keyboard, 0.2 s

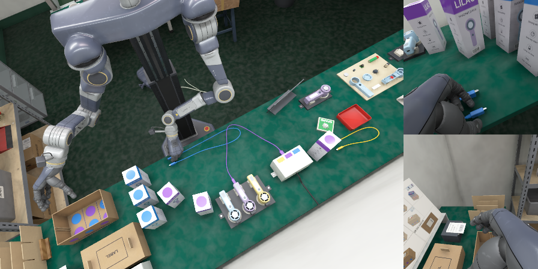R -598 719 112, 26 71 -66, -93 0 -36, 93, tips 15 -7 124, 21 101 125, 3 100 125, -13 101 122, -27 98 106. L -303 1095 396, -33 93 -17, -44 0 90, 12, tips 15 -27 125, 15 -65 125, 6 -43 74, -10 -40 66, -21 -39 60. Base. Camera 1111, -11 90 43, 99 12 0

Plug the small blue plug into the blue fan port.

L> a2 f4 x1
